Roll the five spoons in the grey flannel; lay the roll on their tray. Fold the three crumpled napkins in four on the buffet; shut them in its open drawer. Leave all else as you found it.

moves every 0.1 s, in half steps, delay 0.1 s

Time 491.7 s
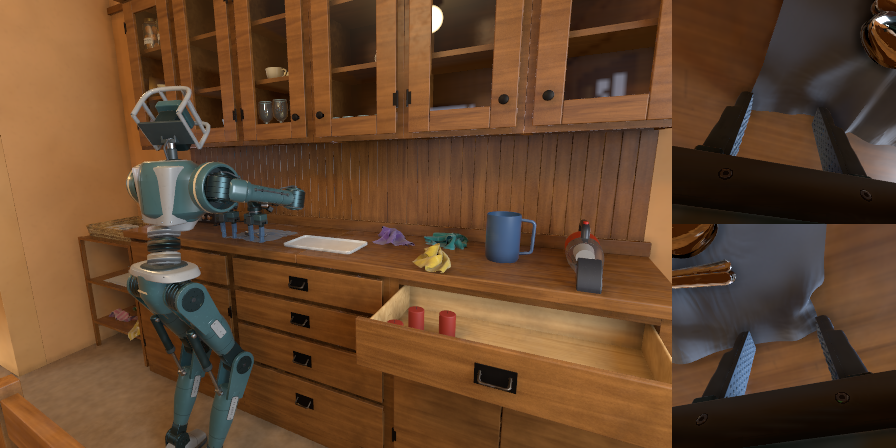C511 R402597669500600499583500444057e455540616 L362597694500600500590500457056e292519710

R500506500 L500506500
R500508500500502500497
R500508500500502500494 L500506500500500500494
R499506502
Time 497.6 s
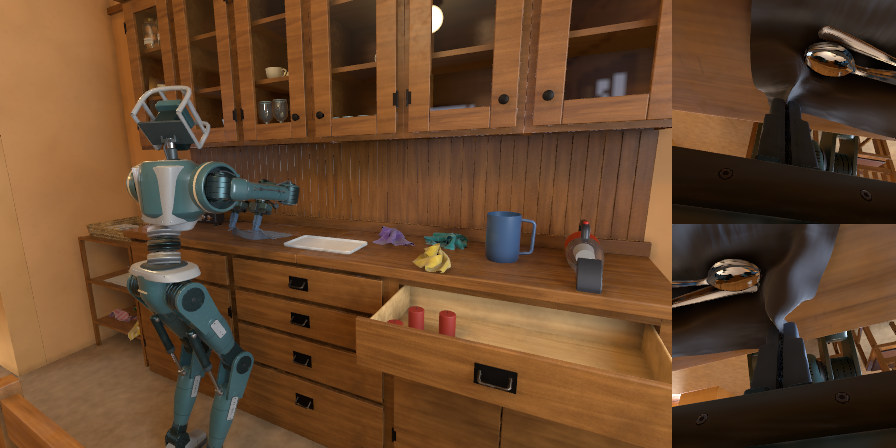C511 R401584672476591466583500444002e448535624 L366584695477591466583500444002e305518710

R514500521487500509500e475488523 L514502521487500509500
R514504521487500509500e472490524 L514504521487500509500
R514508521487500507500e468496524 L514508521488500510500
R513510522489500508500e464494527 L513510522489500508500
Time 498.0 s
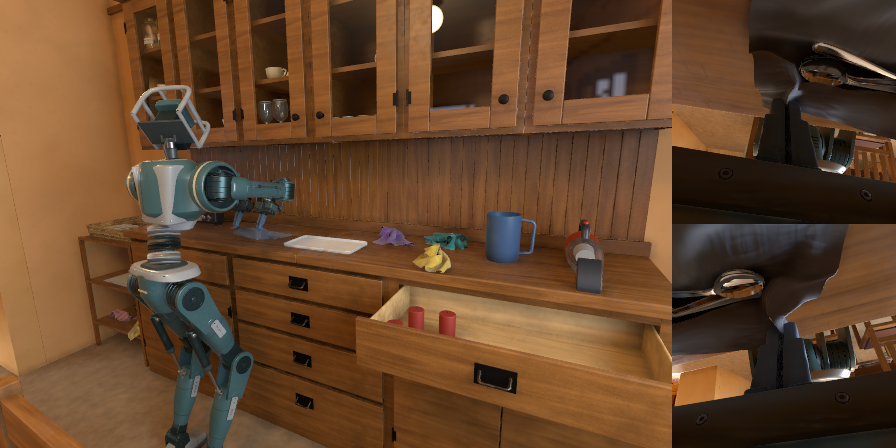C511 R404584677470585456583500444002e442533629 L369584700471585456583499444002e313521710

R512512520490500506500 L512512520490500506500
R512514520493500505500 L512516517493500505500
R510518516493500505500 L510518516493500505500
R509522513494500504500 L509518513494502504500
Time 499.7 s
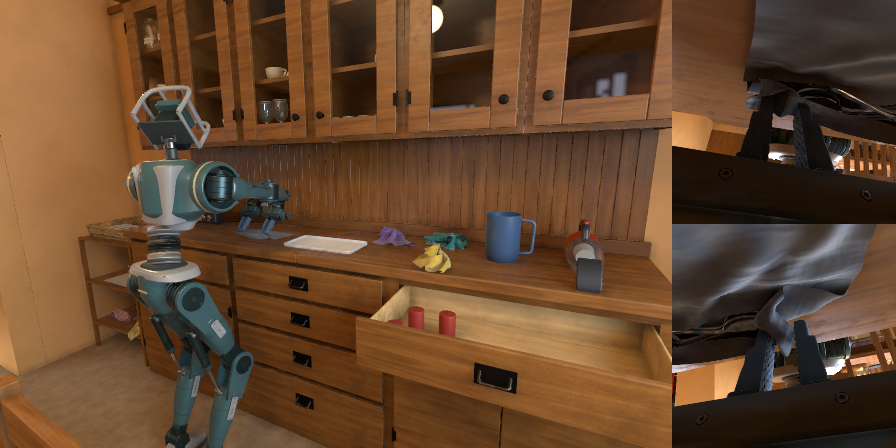C511 R409590684464577447582500443020e425535639 L374590707464577447583499444020e327528706

R511500496500500500511 L493500510500500500511
R513500497 L493500510
R513500497500500500505 L493500510500500500506
R510498498 L495500511
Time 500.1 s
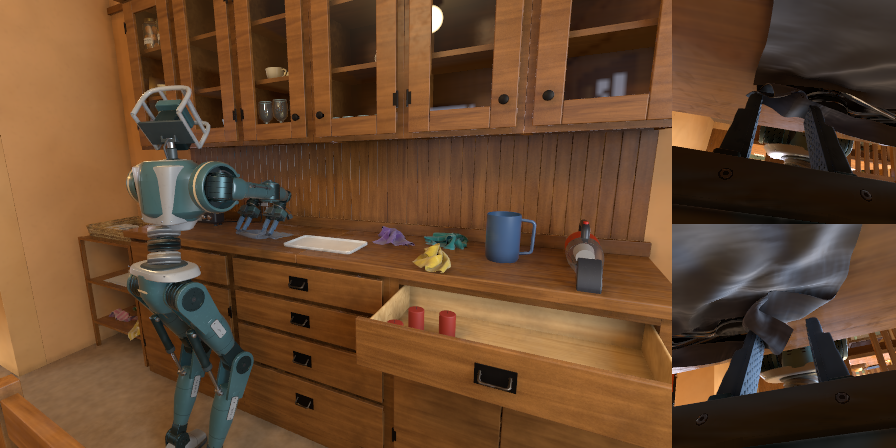C511 R411591683464577447582500443040e427535638 L372590709464577447583500444040e326529706

R510498498 L496498509
R510496503 L497496510
R509494504 L501494512501500498500
R508492506506500496500 L504492511506500496500
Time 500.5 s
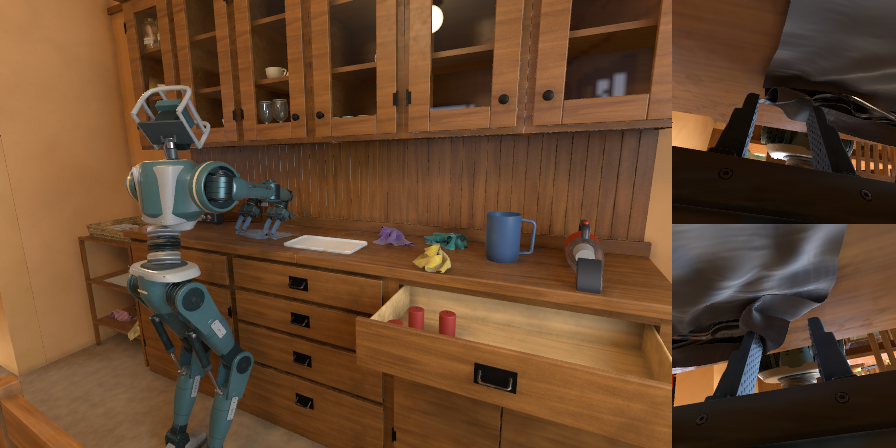C511 R414590683464577447582500443043e426535638 L371590711464577447583500444044e327529706

R509490509513498491500 L504488511513500493500
R511486510518500487500 L506484510517500488500e470468510
R508482511521500486500 L506482510521500486500
R507482508523500485500 L506482510523500485500
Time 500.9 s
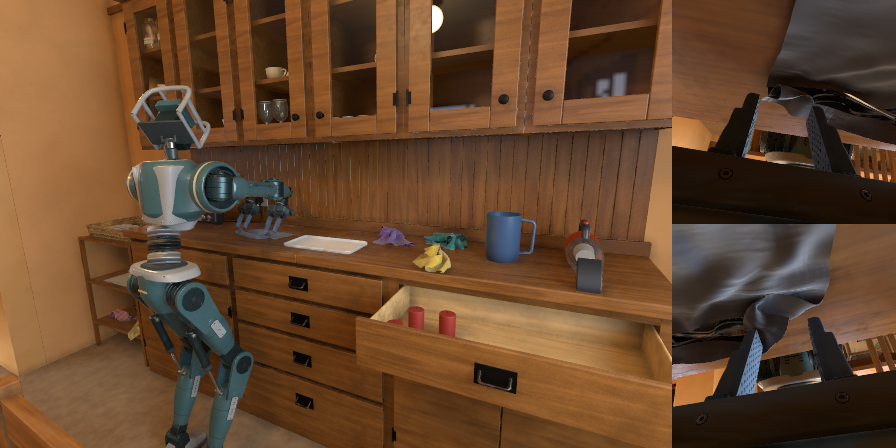C511 R416588685469583453583500444043e433532636 L372588713468583453583500444044e323525707

R504482506523500485500 L505482507522500484500
R504486506520500488500 L504486506518500487500
R502490505516500490500 L502492505516500490500
L504496502510500494500
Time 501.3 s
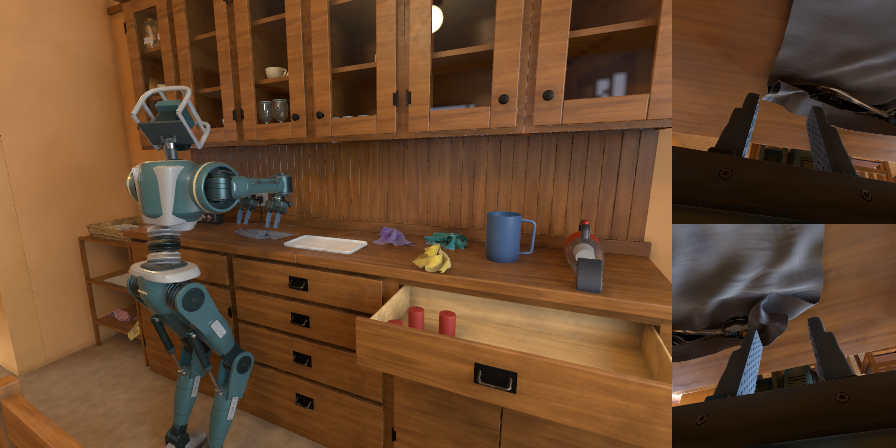C511 R417584686478592468583500444043e442527631 L373584715478592467583500444044e315519709

hold
R500500500500500500500 L500500500
hold
hold
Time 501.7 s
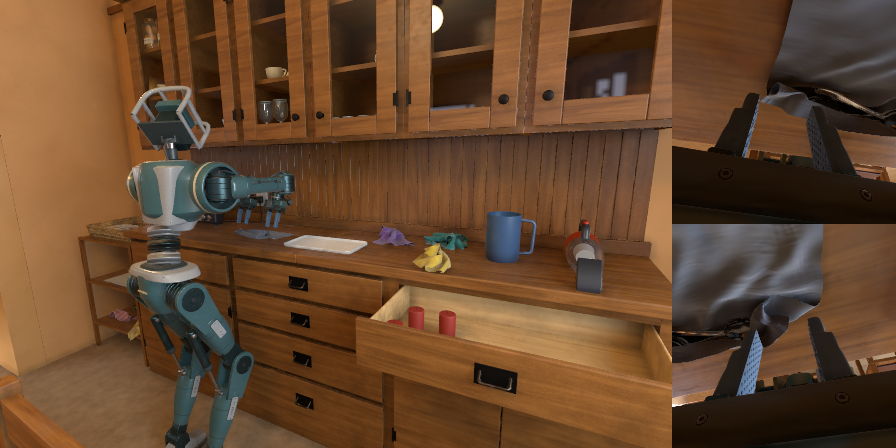C511 R417584687481594471583500444043e444526629 L373584716481594471583500444044e313518710

R496500498504500497512 L501500494503500499511
R494500495507500495500 L504500488507500495500
R488502492514500489500 L505502480514500489500
R481502488521500486500 L505502473520500488500
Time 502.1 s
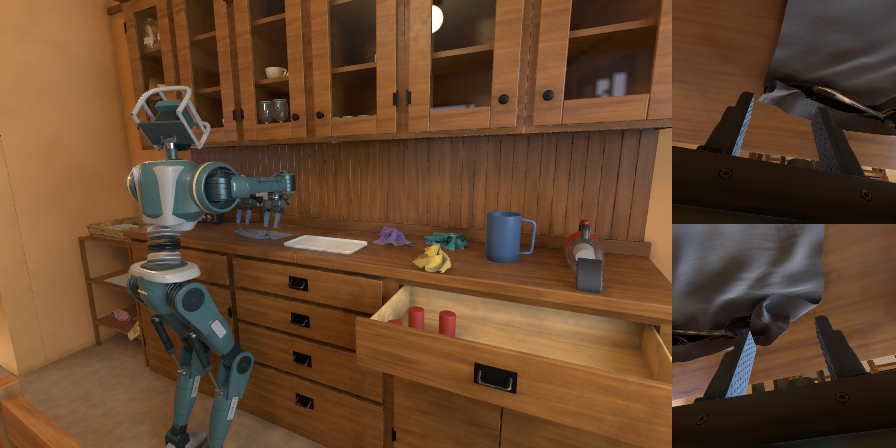C511 R416584686484595475583500444055e445525628 L374584714483595475583500444055e312518710

R477502484526502484500 L506502465526500484500e466478501
R475500483527502482500 L509502460527500482500e469476500
R477500484523500485500 L508500462524500483500
R478502482519500489500 L503502468518500487500
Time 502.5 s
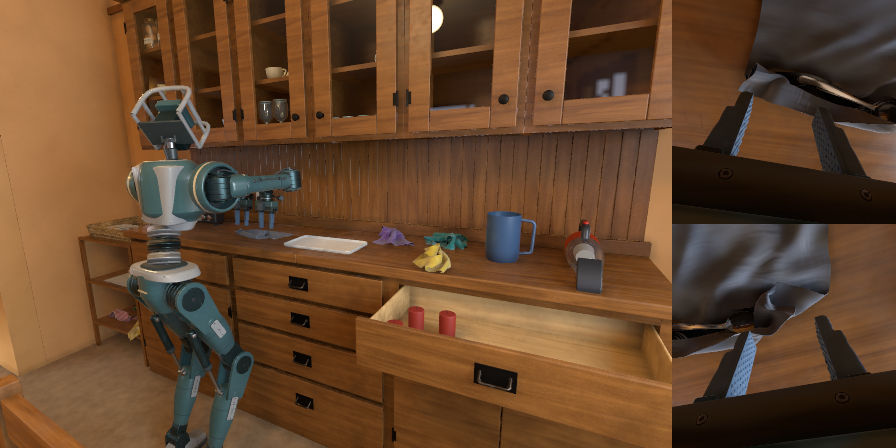C511 R411584683496600494582500443055e451522623 L375584706495600493582500443055e305514710

R480508477510500494500 L491508469508500493500
R479512471 L482514469
R480516472500500500500 L480518472500500500500
R485518477 L484518478
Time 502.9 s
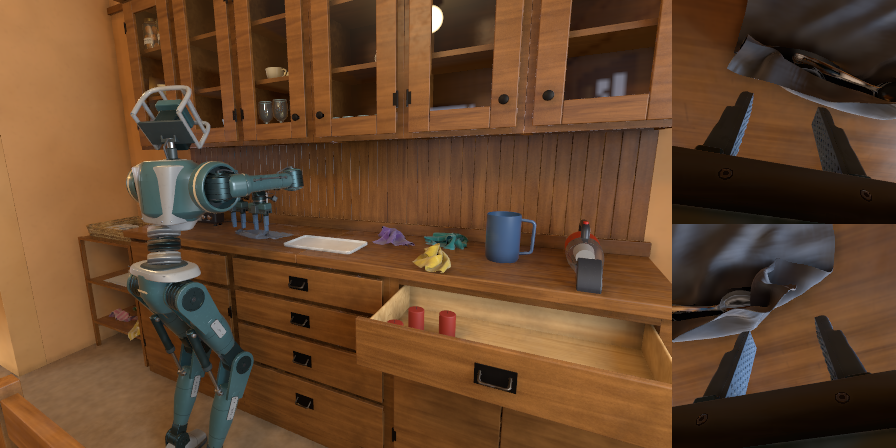C511 R406586677500600500582500443055e454521620 L373586699500600500582500443055e301513710

R493522487 L492520489
R500524500 L500522500
R509514513 L507514513
R513504522 L513506522
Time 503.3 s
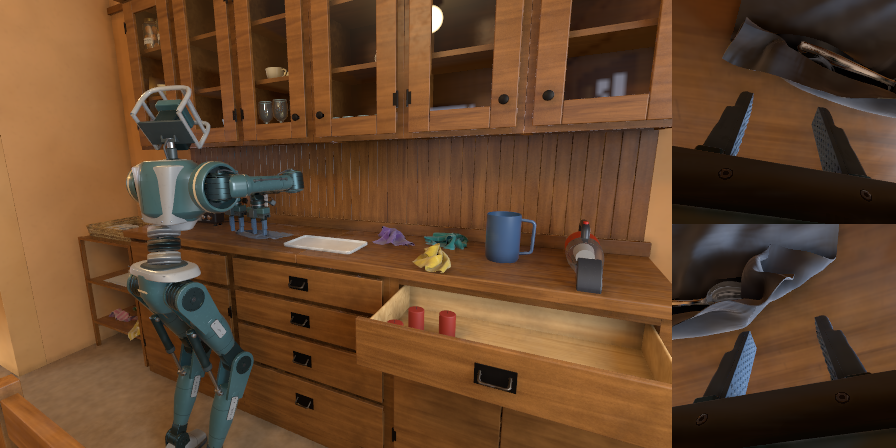C511 R405591676500600500582500443055e454523620 L372590697500600500582500443055e300515710

R516500526 L519500525
R518500527 L519500525e516494499
R518500527 L518500527
R518500527 L518500527
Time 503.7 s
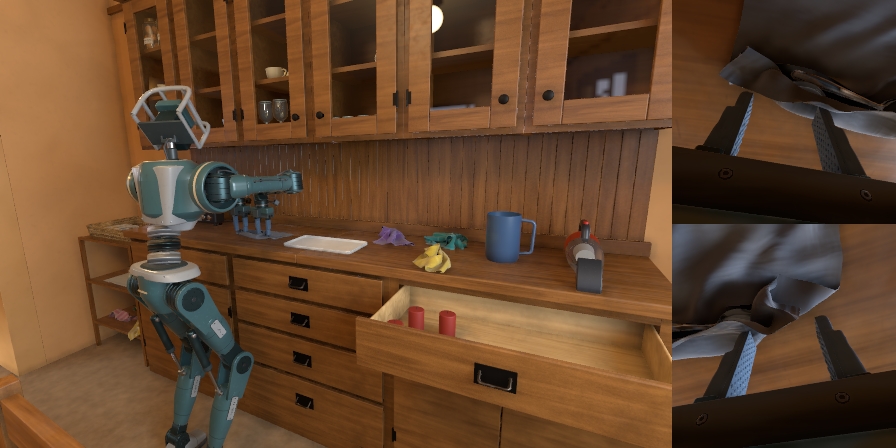C511 R409591681500600500582500443055e453524621 L376591703500600499582500443055e303516710

R516500526 L519500525
R517500524 L517502524
R517504524 L516504526
R517510524 L517510524
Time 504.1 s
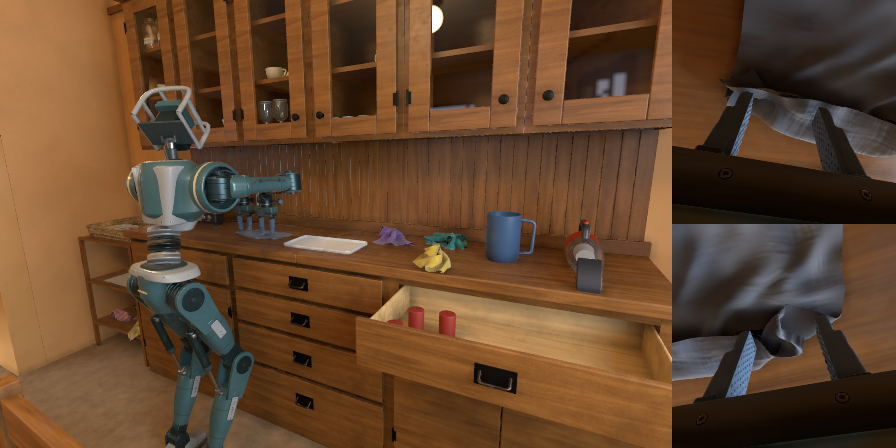C511 R413591687500600500582500443055e451525623 L379591708500600499582500443055e307516710

R515514523 L515514523
R516516522 L513514522
R516510517 L511508523
R521500511 L506500523
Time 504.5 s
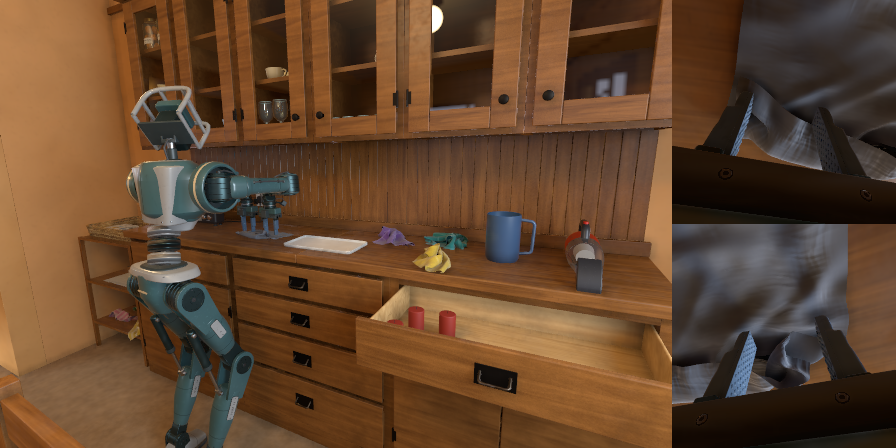C511 R416594692500600500582500443055e449526625 L383594714500600499582500443055e310518710

R529488508 L500490527
R537478507 L500480531
R531468513 L504468531
R523462521 L512462526e513480497
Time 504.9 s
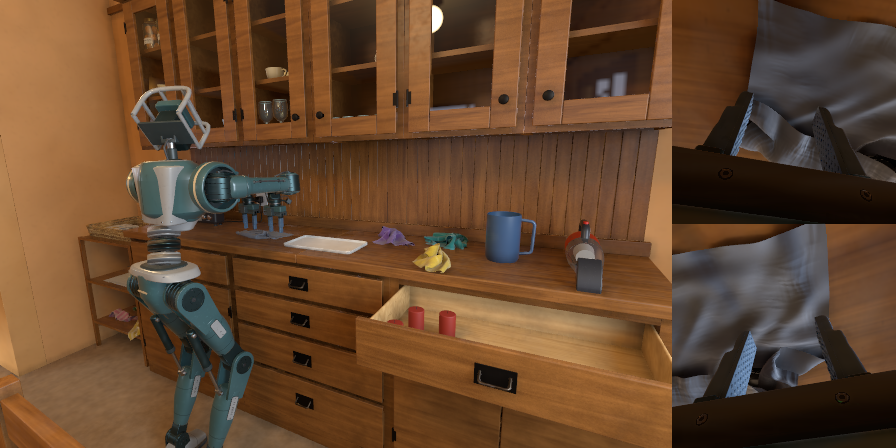C511 R423591694500600500582500443055e450526624 L383591720500600499582500443055e311518710

R516464522 L513462522
R512468517 L512470520
R510478512 L508478515
R506486510 L507486508
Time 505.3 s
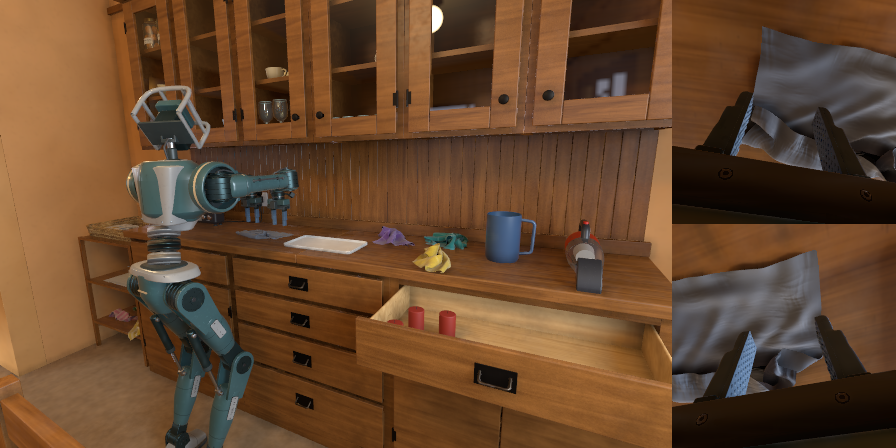C511 R426583698500600500582500443055e448522626 L386583725500600500582500443055e313515709

hold
L502498501
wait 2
R504502502 L501502503
R506506505 L503506508
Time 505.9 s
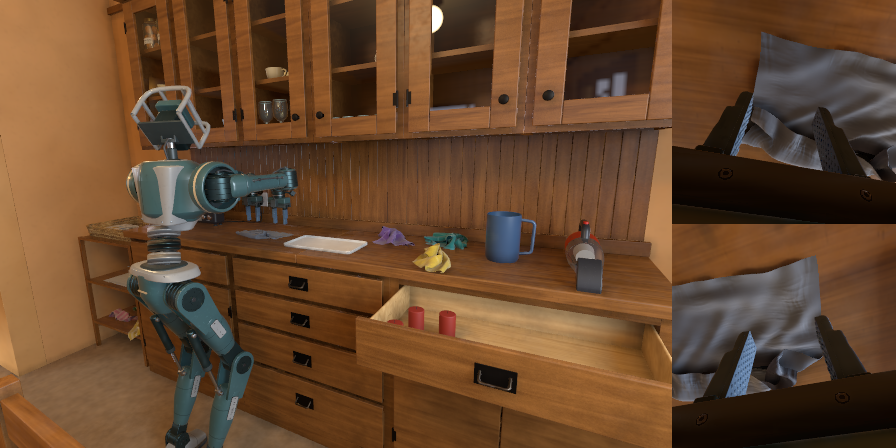C511 R427582699500600500582500443055e447521626 L387582725500600500582500443055e314514709

R511512510 L507512513
R517518515 L512518520
R524524519 L516522526
R527528522 L519526530
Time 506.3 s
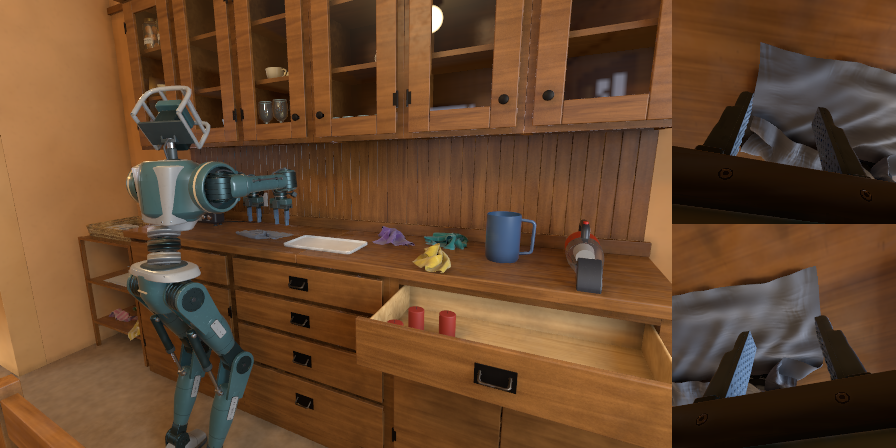C511 R429584701500600500582500443055e446523628 L388584728500600499582500443055e317516709

R525526522 L518526531
R522524518 L515524528503500499500
R514522512 L510522516
R508522506 L504522509
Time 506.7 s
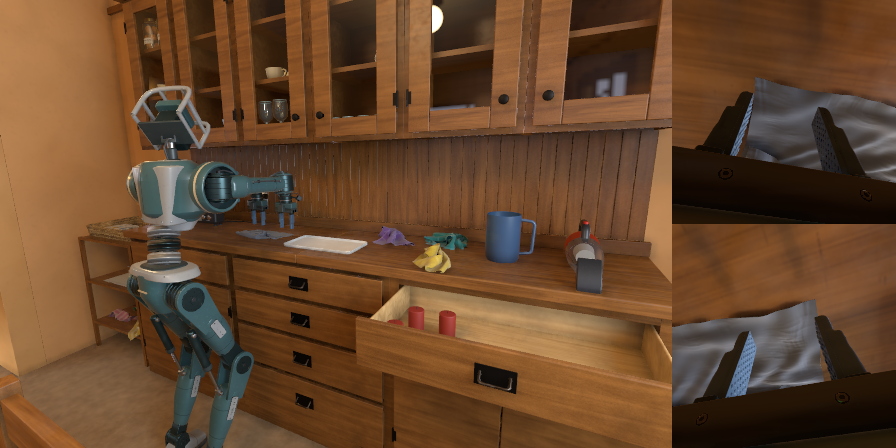C511 R434590705500600500582500443055e442526631 L392590734500600500582500443055e323521708

R503522504 L501524503
R500522500 L500522500
R500518500 L500518500
R500512500 L500512500e503498499
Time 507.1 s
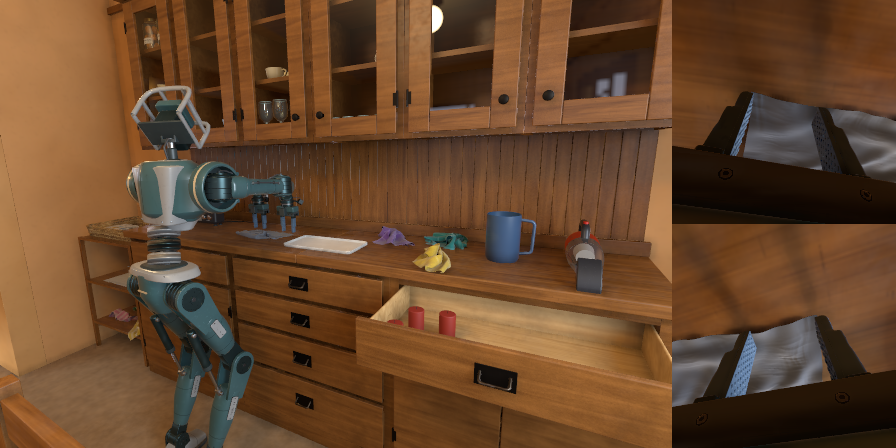C511 R435595706500600500582500443055e440529631 L392595735500600500582500443055e324524707

L500506500
hold
R500500500
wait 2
R500502500 L500502500
R500506500 L500504500
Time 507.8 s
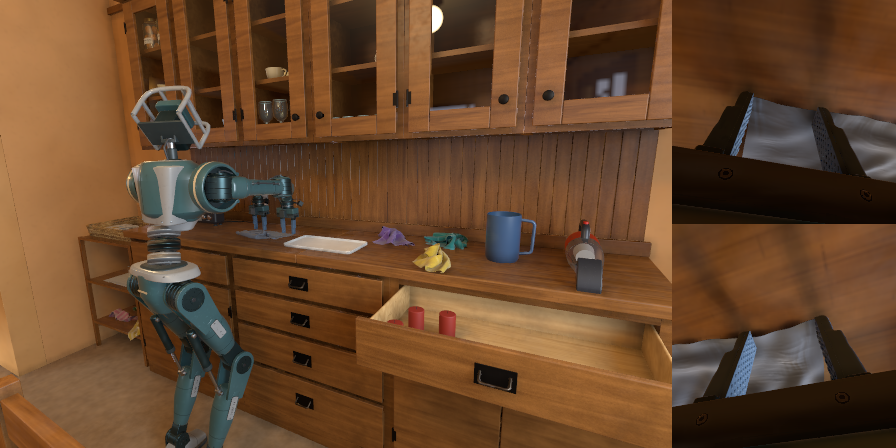C511 R435596706500600500582500443055e440530632 L392596735500600501582500443055e325523707

R500506500 L500506500
R500506500 L500506500
R500506500 L500506500
R500508500500500500494 L500506500500500500494
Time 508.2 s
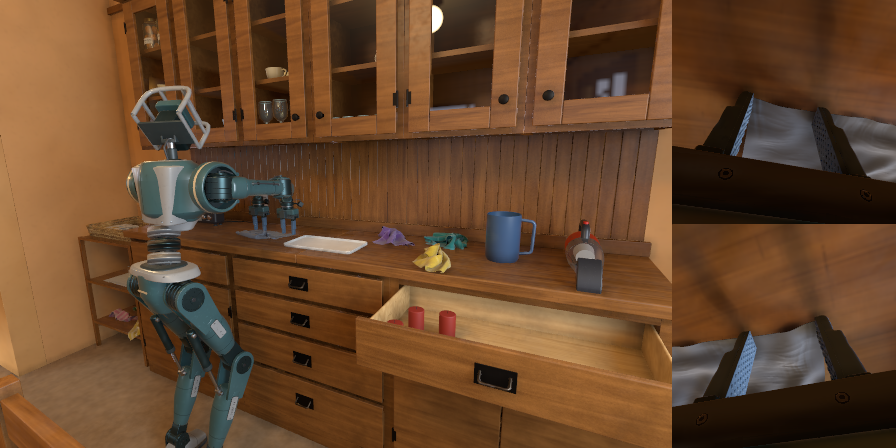C511 R435597706500600500582500443055e440530632 L392597735500600500582500443055e325524707

R499508502 L503506499
R496508503 L503508499500500500494
R494508504500500500494 L504508497
R494508504 L504506497499500502494
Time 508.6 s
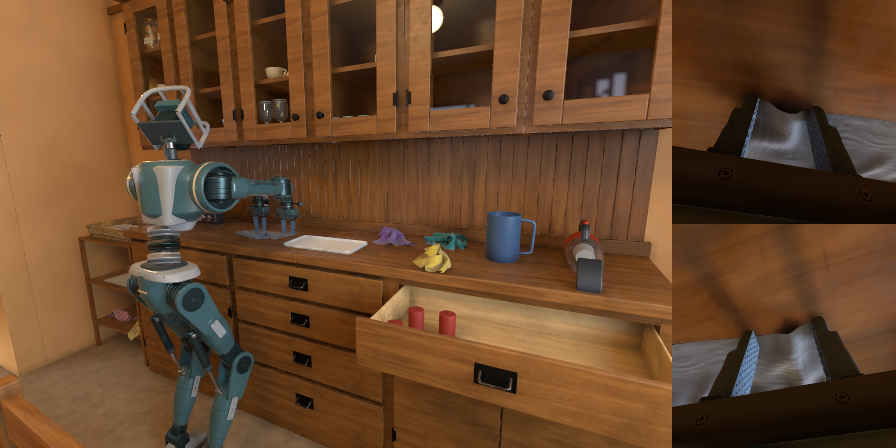C511 R435597706500600500582500443049e439530632 L393597735500600501582500443044e325524707

R496508503500500500494 L506506496
R496508503 L505508498500500500494
R496508503499500502494 L504508497
R494508504 L503506499500500500494
